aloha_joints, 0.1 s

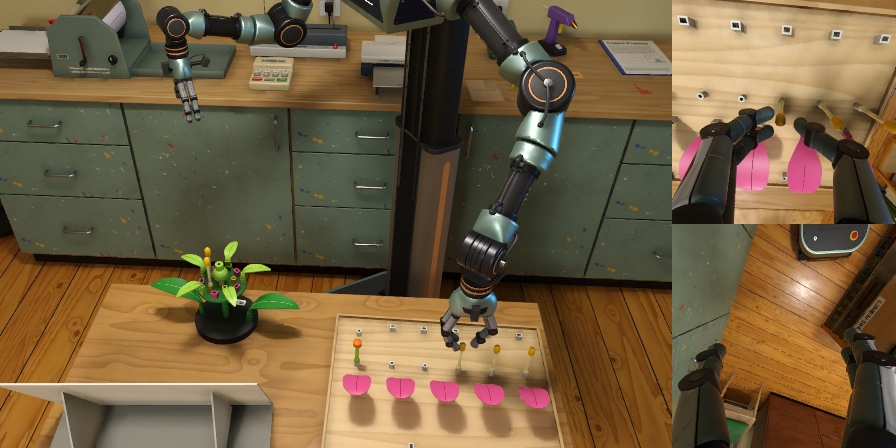R joints 13 16 93 16 -106 -89, 480 -329 244, 0 0 -100, 0 100 0, 126, tips 0 -75 146, 12 74 147, -12 74 147. L joints -35 59 69 75 -47 -55, 194 636 106, 0 0 -100, -87 50 0, 21, tips 0 19 146, 12 -19 147, -12 -19 147. Torso joints 945. Base. Camera 822 1311 1111, -35 -70 -62, -90 44 0
[-0.606, 1.033, 1.199, 1.316, -0.816, -0.962, 0.17, 0.000, 0.019, 0.146, 0.012, -0.019, 0.147, -0.012, -0.019, 0.147, 0.224, 0.281, 1.622, 0.285, -1.845, -1.556, 1.00, 0.000, -0.075, 0.146, 0.012, 0.074, 0.147, -0.012, 0.074, 0.147, 0.945, 0.000, 0.000, 0.000]

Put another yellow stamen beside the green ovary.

[-0.562, 0.993, 1.161, 1.282, -0.830, -0.989, 0.17, 0.000, 0.020, 0.145, 0.012, -0.019, 0.147, -0.012, -0.019, 0.147, 0.224, 0.281, 1.622, 0.285, -1.845, -1.556, 1.00, 0.000, -0.075, 0.146, 0.012, 0.074, 0.147, -0.012, 0.074, 0.147, 0.945, 0.000, 0.000, 0.000]
